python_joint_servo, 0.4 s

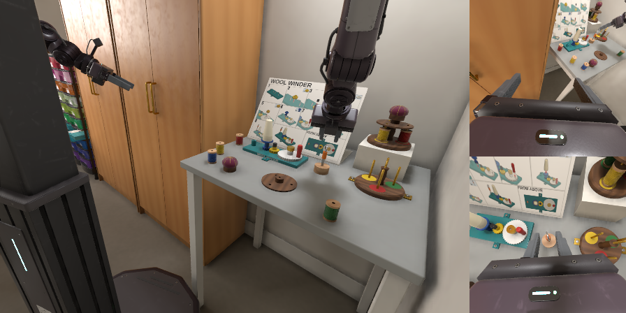R joints 21 85 -86 87 16 -4 -87, 395 -546 132, 65 -5 -75, -9 -100 0, 32. L joints -31 71 -17 115 -11 14 -139, 372 193 227, 49 -72 -49, -80 -59 8, 110. Torso joints 946. Base. Camera -342 -481 347, 87 29 -40, 33 -94 5
right.servo_j([0.361, 1.490, -1.496, 1.516, 0.281, -0.078, -1.517])
right.gripper.move(0.032)
left.servo_j([-0.543, 1.237, -0.305, 2.004, -0.184, 0.251, -2.432])
left.gripper.move(0.110)
torso.move(0.946)
base.move(0.000, 0.000, 0.000)

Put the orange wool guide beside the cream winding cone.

right.servo_j([0.361, 1.464, -1.494, 1.491, 0.280, -0.078, -1.519])
left.servo_j([-0.542, 1.236, -0.305, 2.004, -0.184, 0.251, -2.432])
